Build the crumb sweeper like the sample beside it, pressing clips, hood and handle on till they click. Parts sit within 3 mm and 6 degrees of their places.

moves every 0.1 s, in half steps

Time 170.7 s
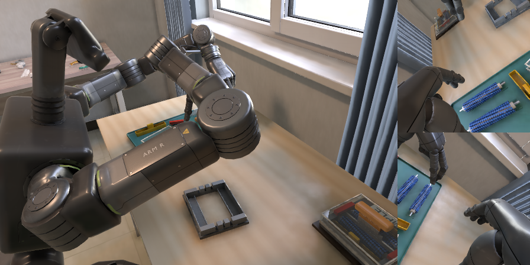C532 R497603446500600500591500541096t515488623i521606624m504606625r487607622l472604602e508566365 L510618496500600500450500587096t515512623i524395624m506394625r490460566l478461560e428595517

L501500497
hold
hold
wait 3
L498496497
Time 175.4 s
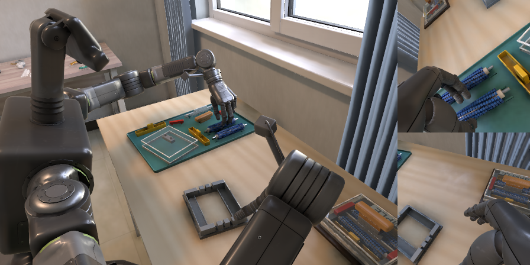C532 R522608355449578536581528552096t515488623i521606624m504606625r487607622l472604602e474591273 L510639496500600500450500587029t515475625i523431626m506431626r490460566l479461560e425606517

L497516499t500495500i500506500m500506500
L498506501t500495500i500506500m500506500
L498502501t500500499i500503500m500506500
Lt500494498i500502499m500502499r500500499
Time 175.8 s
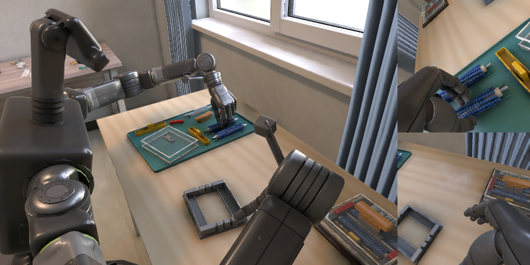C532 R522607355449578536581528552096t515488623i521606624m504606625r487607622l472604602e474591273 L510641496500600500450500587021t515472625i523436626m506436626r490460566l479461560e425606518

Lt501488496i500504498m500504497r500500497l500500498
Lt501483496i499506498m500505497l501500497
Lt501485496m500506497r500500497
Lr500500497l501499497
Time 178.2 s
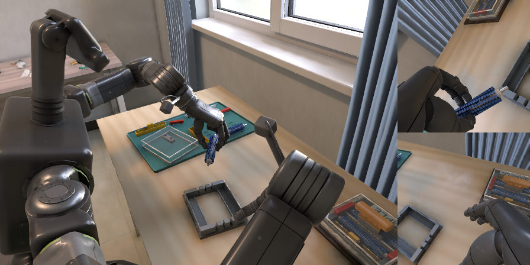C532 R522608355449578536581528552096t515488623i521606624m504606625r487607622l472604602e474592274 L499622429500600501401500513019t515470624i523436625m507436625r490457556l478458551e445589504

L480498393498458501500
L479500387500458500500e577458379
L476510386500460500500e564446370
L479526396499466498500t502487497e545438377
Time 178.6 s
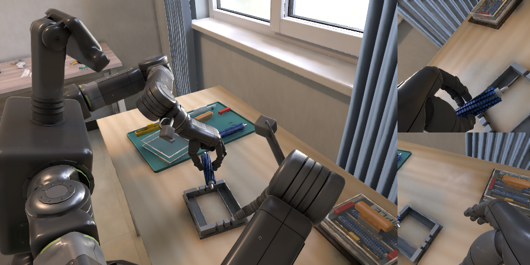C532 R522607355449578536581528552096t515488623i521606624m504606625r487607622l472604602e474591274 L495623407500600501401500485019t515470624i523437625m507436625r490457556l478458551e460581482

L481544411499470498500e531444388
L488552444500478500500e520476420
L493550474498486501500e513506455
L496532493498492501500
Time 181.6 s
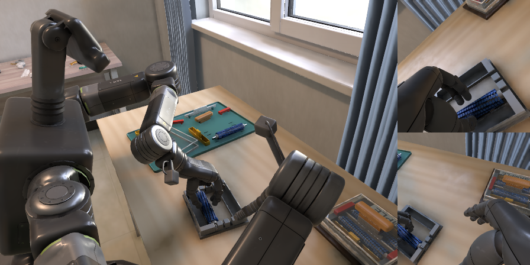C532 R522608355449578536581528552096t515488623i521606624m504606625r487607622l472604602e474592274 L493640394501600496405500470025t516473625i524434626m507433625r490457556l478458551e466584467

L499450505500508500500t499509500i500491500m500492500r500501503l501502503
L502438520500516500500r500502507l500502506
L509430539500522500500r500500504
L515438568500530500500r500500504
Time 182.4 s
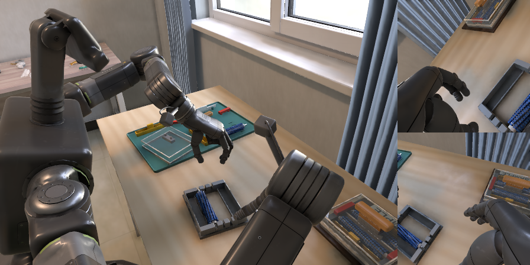C532 R522608355449578536581528552096t515488623i521606624m504606625r487607622l472604602e474591274 L499622418500600497400501508042t515482625i524425626m507425625r490459565l479461559e451579495

L523496593502540499500r500501501
L522498592502540499500r500501501
L521498590502540499500
L522498587502540499500
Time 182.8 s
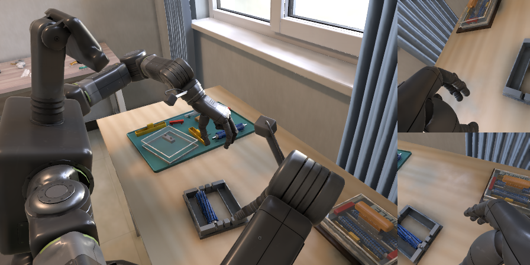C532 R522608355449578536581528552096t515488623i521606624m504606625r487607622l472604602e474591273 L504622436500600497406501535042t515482625i524425626m507425625r490460566l479461560e438585510

L522498587502538499500
L523498589502540499500e463518527
L521498590502540499500e468516521
L522500592502540499500e479518515
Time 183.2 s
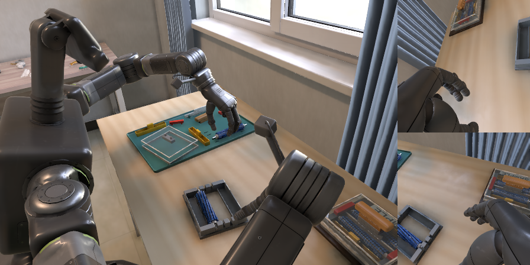C532 R522608355449578536581528552096t515488623i521606624m504606625r487607622l472604602e474591273 L509622454499600498419501558042t515482625i524425626m507425625r490460566l479461560e430589516

L524500595502540499500
L526506601502540499500
L524510602502540499500
L523526596502536499500
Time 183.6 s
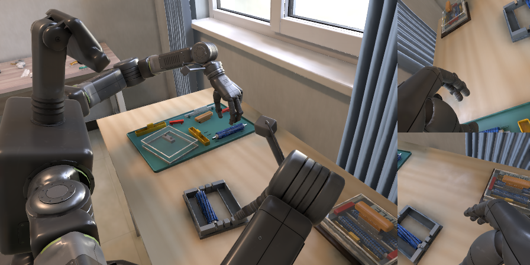C532 R522608355449578536581528552096t515488623i521606624m504606625r487607622l472604602e474592274 L513623471499600499435501576042t515482625i524425626m507425625r490460566l479461560e429593517

L520542584502532499500
L512552556502524499500
L506550529502516499500
L502532511502510499500
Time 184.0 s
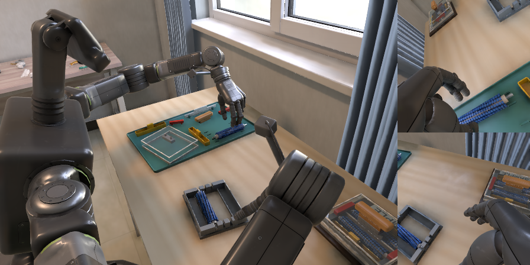C532 R522608355449578536581528552096t515488623i521606624m504606625r487607622l472604602e474592273 L517634484499600499450501586042t515482625i524425626m507425625r490460566l479461560e432599515

L498512501
L497500499
hold
hold
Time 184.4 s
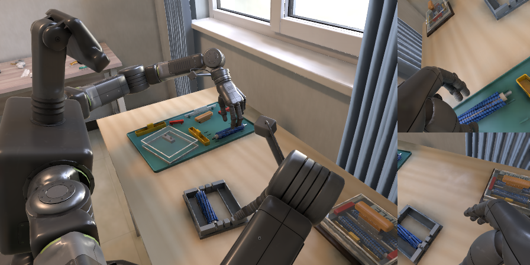C532 R522608355449578536581528552096t515488623i521606624m504606625r487607622l472604602e474592273 L517634484499600499451500587042t515482625i524425626m507425625r490460566l479461560e432599514

L497512502501498497500t500494500i500506500m499505500
L497524502e493506504
L497532502t500495500i500506500m500505500
L498528501500498500500t500495500i500506500m500505500
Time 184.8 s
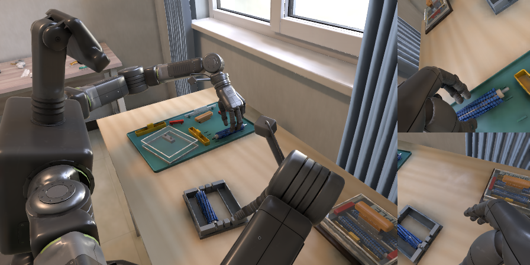C532 R522608355449578536581528552096t515488623i521606624m504606625r487607622l472604602e474592273 L516638484501600500450500587031t515477625i524431626m506430625r490460566l479461560e431600515

L498522501t500496500i500506500m500504500
L498512501t500495500i500506500m500505500
L498504501t500495500i500501500m500505500
Lt500500499m500505500
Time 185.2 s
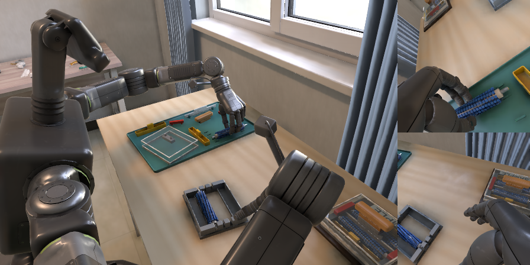C532 R522608355449578536581528552096t515488623i521606624m504606625r487607622l472604602e474592273 L517642484500600500449500586022t515472625i524436626m506436626r490460566l479461560e431602515

Lt500496499i500504499m500501499
Lt501490497i499507498m500503498r500500498l500499498
Lt501484496i499508498m500505497r500500497l501500497
Li499508498m500506498r500500497l501500497
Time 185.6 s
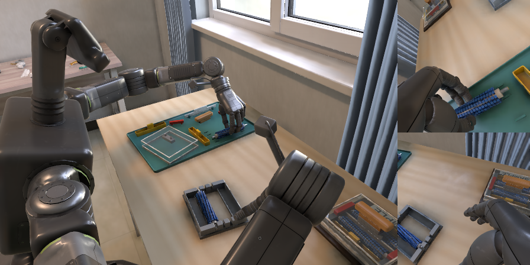C532 R522608355449578536581528552096t515488623i521606624m504606625r487607622l472604602e474592273 L517642484500600500449500586020t515471624i524437626m507436625r490460563l479461557e431602515

Lr500500497l501499497
L497490499r500500497l501500498
L497476499r500500497l500500498
L497460499500498500500
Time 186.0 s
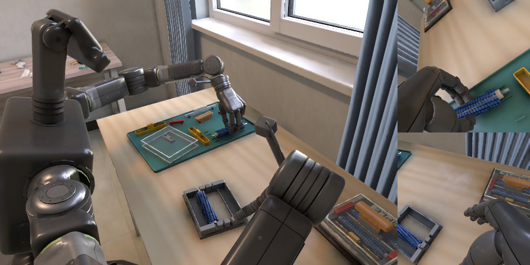C532 R522608355449578536581528552096t515488623i521606624m504606625r487607622l472604602e474592274 L517639484500600500449500586020t515471624i524437626m507436625r490460560l479460554e431602515

L496448498500494500500t502486496r500499497l500500498
L495440484500486500500
L492430463499478498500l500499498
L489434439499470498500r499499498e491464508
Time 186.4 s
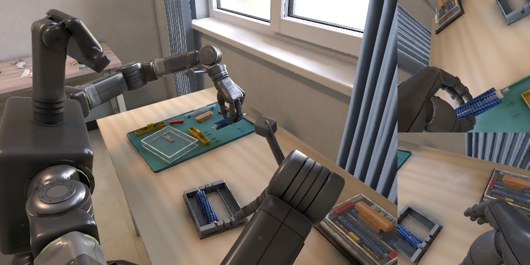C532 R522608355449578536581528552096t515488623i521606624m504606625r487607622l472604602e474592273 L516627479501600500440500580020t515471624i524437626m507436625r490459557l479460552e430597516

L484448419500464500500
L480470409500462500500
L481484406500460500500r500498499l500499499
L480494409499460498500
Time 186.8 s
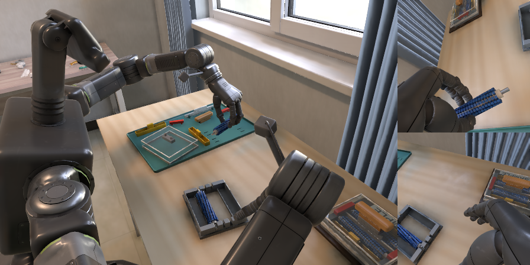C532 R522608355449578536581528552096t515488623i521606624m504606625r487607622l472604602e474592273 L513622461500600501421500561020t515471624i524437626m507436625r490457556l478459551e429591517

L482494413497460499500
L484496414498460501500e529472478
L485496416498460501500e538468470
L483498417500460500500
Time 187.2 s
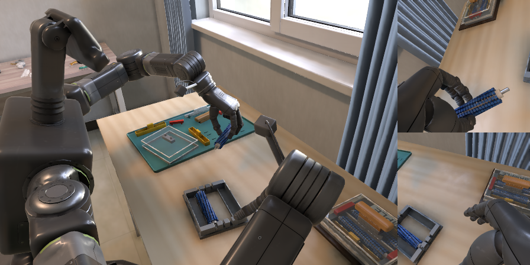C532 R522608355449578536581528552096t515488623i521606624m504606625r487607622l472604602e474591273 L510622444500600501407500538020t515471624i524437626m507436625r490457556l478458551e435585513

L483500417500460500500
L484496419499460498500
L482496415497460499500
L482498415500460500500
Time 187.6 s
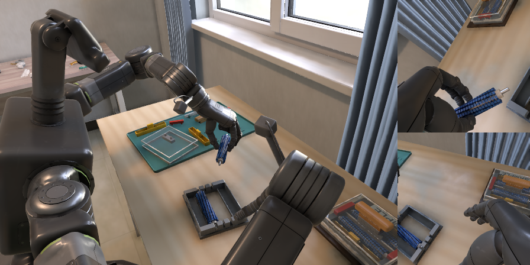C532 R522608355449578536581528552096t515488623i521606624m504606625r487607622l472604602e474592274 L507622427501600500401500512020t515471624i524437626m507436625r490457556l478458551e445581503

L482498413500460500500e564470413
L482500408500460500500e562472402
L482504404498458501500e561478391
L481520406500460500500e556492387
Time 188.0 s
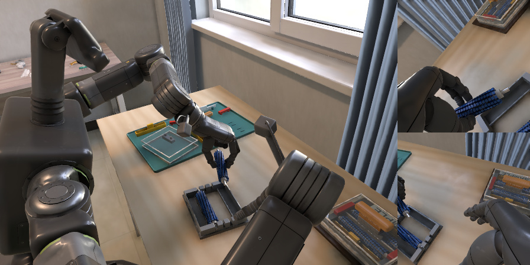C532 R522608355449578536581528552096t515488623i521606624m504606625r487607622l472604602e474591274 L504623409500600501401500484020t515471624i524437626m507436625r490457556l478458551e458575484

L482538413500464500500e548506390
L485548432499470498500
L491554461499480498500t503486496
L495542487500488500500
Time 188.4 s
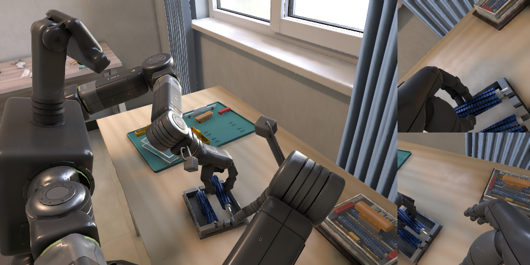C532 R522608355449578536581528552096t515488623i521606624m504606625r487607622l472604602e474592274 L502633397500600501406501466020t516471624i524437626m507436625r490457556l478458551e465578467

L496522498
hold
hold
hold
L498502504496502498500
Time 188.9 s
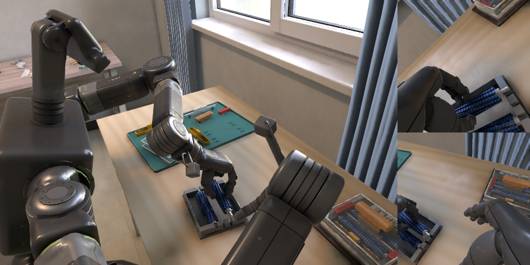C532 R522608355449578536581528552096t515488623i521606624m504606625r487607622l472604602e474592274 L502635397500600501406500465020t516471624i524437626m507436625r490457556l478458551e466580466

L499506505493502497500
L499508505495502499500
L497508502
L497510499
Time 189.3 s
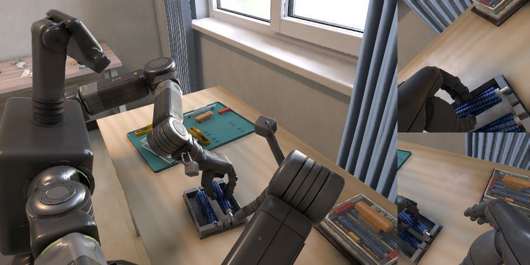C532 R522608355449578536581528552096t515488623i521606624m504606625r487607622l472604602e474592274 L502637397501600498406500466020t516471624i524437626m507436625r490457556l478458551e466582468

L497512499
L498514501
L498514501
L498514501
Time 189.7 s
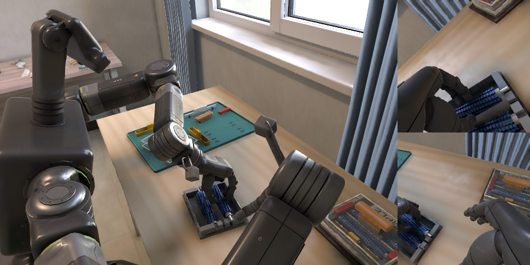C532 R522608355449578536581528552096t515488623i521606624m504606625r487607622l472604602e474592274 L502640397501600498406500466020t516471624i524437626m507436625r490457556l478458551e466584468

L498514501e502520499
L498510501
hold
hold
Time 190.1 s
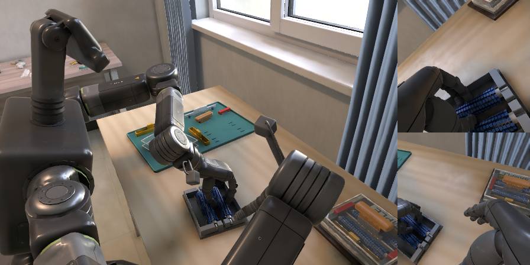C532 R522608355449578536581528552096t515488623i521606624m504606625r487607622l472604602e474592274 L502642397501600498406500466020t516471624i524437626m507436625r490457556l478458551e466586468

Lt501490497i499507498m499504498
L497500502t500497499i500502499m500502499
Lt500501500i500499500m500499500
L498496501t500501500i500498500m500498500
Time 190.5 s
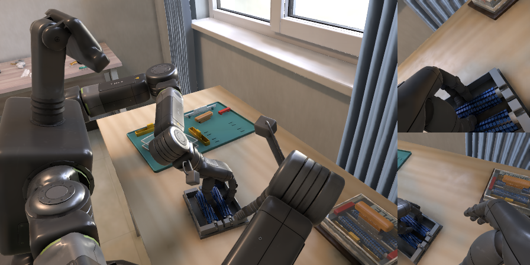C532 R522608355449578536581528552096t515488623i521606624m504606625r487607622l472604602e474592274 L502642397501600498406500466021t516472624i525436626m507436625r490457556l478458551e466586468

L497486499t500502500i500498500m500497500
L498472501t500503500i500498500m500497500
L497460502500502500500t500504500i500495500m500496500r500501501l500501501
L497452507500506500500r500501502
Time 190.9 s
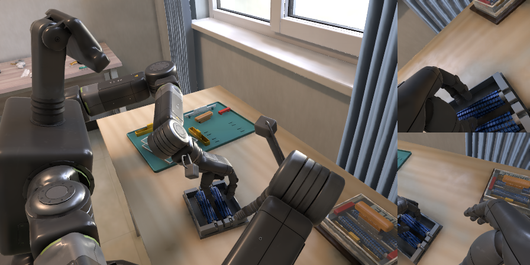C532 R522608355449578536581528552096t515488623i521606624m504606625r487607622l472604602e474592274 L502637397501600498406500467029t516476624i524432626m507432625r490457556l478459551e466584468

L496438521500512500500t499501500r500502506l501502505
L496428540500516500500r500501504l501501504
L493434570500522500500r500501506l501502504e464468580
L490450592500526500500i499500499r500501505l500500504
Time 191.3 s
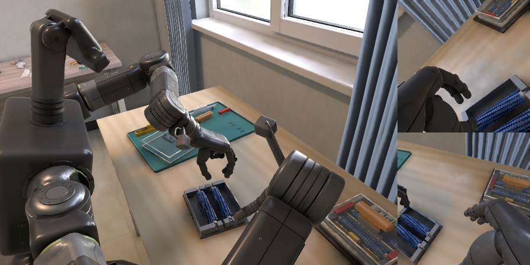C532 R522608355449578536581528552096t515488623i521606624m504606625r487607622l472604602e474592274 L501625407500600498402500479031t515476624i524430626m507430625r490459563l479461556e462578478

L490470611500530500500
L487484615500532500500r500500502l501500502
L488494617500532500500l501500501e413522615
L489496618502534499500e403524607
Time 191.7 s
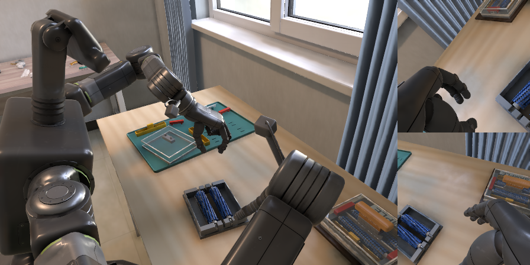C532 R522608355449578536581528552096t515488623i521606624m504606625r487607622l472604602e474592274 L499622430500600498400500500031t515476624i524430625m507430625r490460566l479461559e446580502

L488498617502536499500e398526594
L488498617500538500500e393530583
L488498619500538500500e394528568
L489498618500538500500e400528555
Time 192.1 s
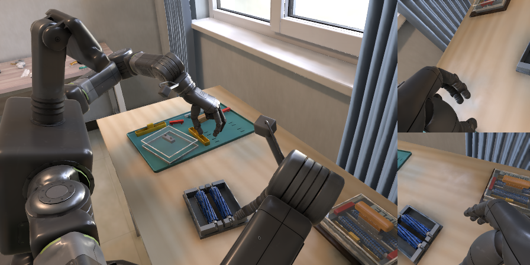C532 R522607355449578536581528552096t515488623i521606624m504606625r487607622l472604602e474592274 L497622453500600498403500526031t515476624i524430625m507430625r490460566l479461559e425586519

L488500617502538499500e413526541
L489498618502540499500e422522530
L489498618502540499500
L488498617502538499500
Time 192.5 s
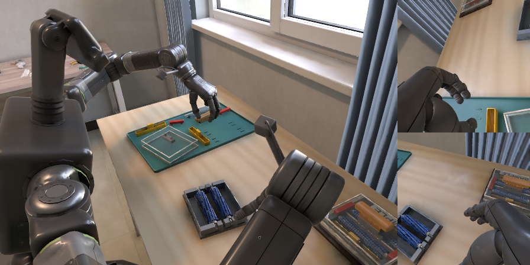C532 R522607355449578536581528552096t515488623i521606624m504606625r487607622l472604602e474591273 L495622476500600498414501550031t515476624i524430625m507430625r490460566l479461559e409590525

L488500617502538499500
L488498617502538499500
L488500617503536501500
L489500614503534501500e506500499
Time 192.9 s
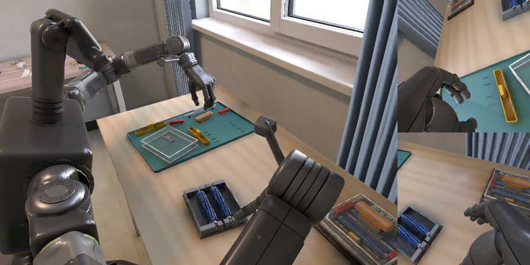C532 R522608355449578536581528552096t515488623i521606624m504606625r487607622l472604602e474592273 L493622497500600499427501568031t515476624i524430625m507430625r490460566l479461559e403593527

L489504614503532501500e514498496
L489508614502530499500e525498495
L489524607500528500500
L491538590500524500500
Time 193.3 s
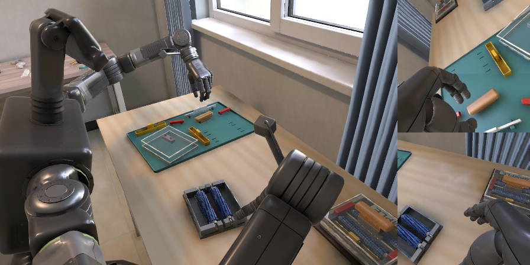C532 R522608355449578536581528552096t515488623i521606624m504606625r487607622l472604602e474591273 L491625521500600498444501583031t515476624i524430625m507430625r490460566l479461559e407594526

L494548560503518501500
L495548531503512501500
L496532509
hold
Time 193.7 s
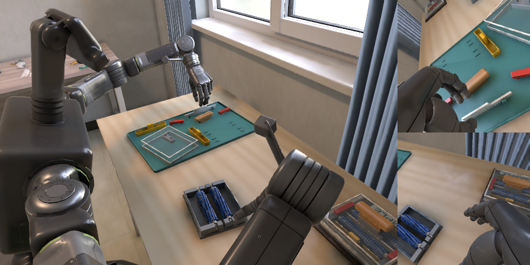C532 R522608355449578536581528552096t515488623i521606624m504606625r487607622l472604602e474591273 L490634528499600499450500587031t515476624i524430625m507430625r490460566l479461559e411597525

hold
hold
L498498501
L500506500501500497500t500496500i500503500m500504500
L499516498
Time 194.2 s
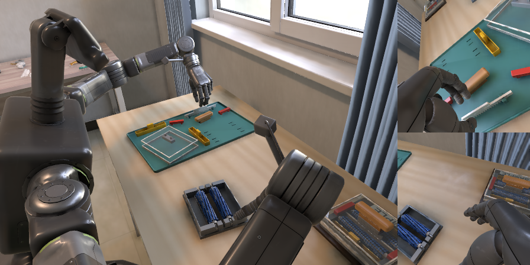C532 R522607355449578536581528552096t515488623i521606624m504606625r487607622l472604602e474591273 L490634528500600500450500587029t515475624i524431625m507431625r490460566l479461559e410597525

L498524497t500496500i500503500m500504500
L499524498t500496500i500503500m500504500
L499522498t500496500m500504500
L499514498i500503500m500504500
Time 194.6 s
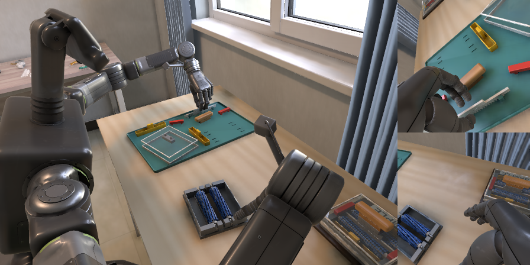C532 R522608355449578536581528552096t515488623i521606624m504606625r487607622l472604602e474591273 L490640527500600500450500587018t515469624i524435625m507438625r490460566l479461559e410599525

L499506498t500497500i500503500m500504500
Lt500496500i500503500m500504500
Li500503500m500504500
L498498501t500496500i500503500m500505500
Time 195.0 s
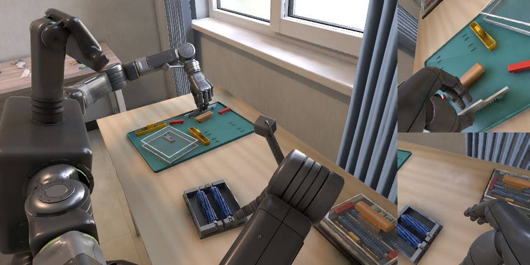C532 R522608355449578536581528552096t515488623i521606624m504606625r487607622l472604602e474591273 L490640527500600500450500587010t515465624i524439625m507443625r490460566l479461559e410600525

Lt500496500i500503500m500505500
Lt500496500i500503500m500505500
Lt500496500i500503500m500504500
Lt500501500i500504501m499500500
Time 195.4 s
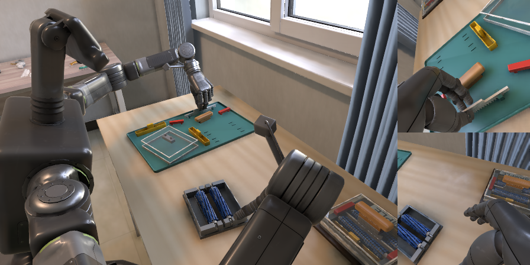C532 R522608355449578536581528552096t515488623i521606624m504606625r487607622l472604602e474591273 L490640527500600500450500587003t515463625i524443625m507446626r490460566l479461559e410600525

Lm500499499
L497496499i500505500
L497484499t500496499i500502499m500502499
L497468499t500490497i499503498m499505498r500500499l500500499
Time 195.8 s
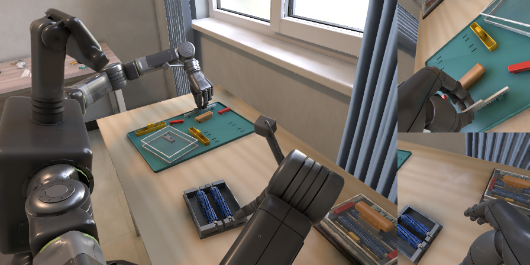C532 R522608355449578536581528552096t515488623i521606624m504606625r487607622l472604602e474591273 L490639527500600500450500587002t515463624i524446625m506446625r490460566l479461559e410599525

L498456497502496499500t501486495i499505497m499507497r500500497l500500497e499478503
L499448491500494500500t501486495i499506497m499507497
L500440472500488500500m500507497r500500497l501500497
L501438448500484500500i498506498r500500497
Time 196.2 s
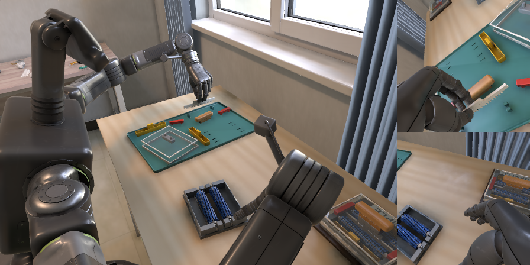C532 R522608355449578536581528552096t515488623i521606624m504606625r487607622l472604602e474591273 L491628524500600500445500584000t515461624i524446624m506447625r490460562l479461556e409595525

L502448417500478500500r500500497l501499498
L502464398499474498500r500500497l500500498
L503480389499472498500e475492505
L504490386499470498500r500499497l500500498e481490504
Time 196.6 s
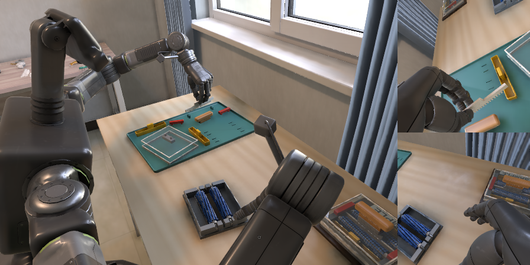C532 R522607355449578536581528552096t515488623i521606624m504606625r487607622l472604602e474591273 L492622504501600501431500573000t515461624i523446625m507447625r490460559l479461553e403594527

L504496386498468501500e494490501
L504500383498466501500
L504498383499464498500r499499499l500499499
L503498384499462498500
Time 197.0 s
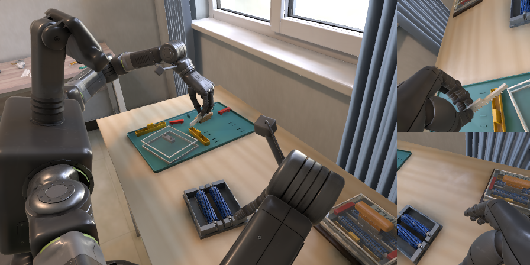C532 R522608355449578536581528552096t515488623i521606624m504606625r487607622l472604602e474591273 L493622481501600501416500555000t515461624i523446625m507447625r490459557l479460552e404591527

L503498384497462499500
L504496386498462501500m499507497r500499499l500499499e563476481
L504498383498462501500e577472473
L504496383499462498500e590470460
